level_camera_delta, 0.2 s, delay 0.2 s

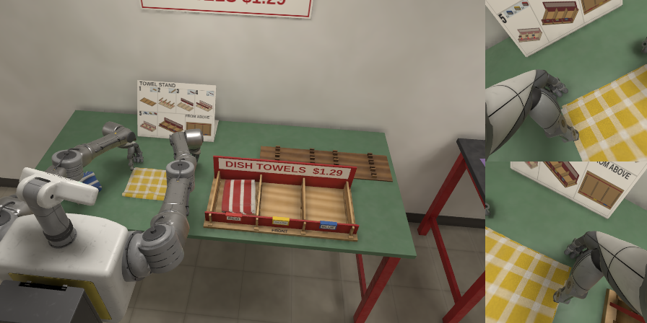R -253 1319 1307, -25 91 -34, 11 38 92, 85, tips 10 0 134, 25 101 135, 6 101 135, -11 101 131. L -503 1319 1334, 16 91 -39, -10 -38 -92, 84, tips 10 -1 134, 25 -101 136, 6 -101 135, -11 -102 132. Base. Camera 1363, 1 70 72, 100 -1 0

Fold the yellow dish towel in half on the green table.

R501497501500500500499t500500500i500500500m501499501r500500499 L500500500500500500499t500500500i500500500m500501501r500500500 B500500500
